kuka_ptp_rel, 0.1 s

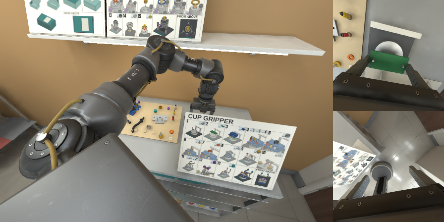R joints 134 30 -120 93 -84 37 144, 528 -289 376, 0 0 -100, 0 -100 0, 110. L joints 101 25 -117 80 -69 13 0, 600 253 110, 0 0 -100, 56 -83 0, 99. Torso joints 812. Base. Head 44 44. Camera 110 57 632, 52 49 -70, 69 -73 0

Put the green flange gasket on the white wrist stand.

L: PTP_REL {A1 -0.31, A2 -0.17, A3 -0.04, A4 -0.31, A5 0.18, A6 -0.12, A7 -0.07}
L: GRIP(88.9)
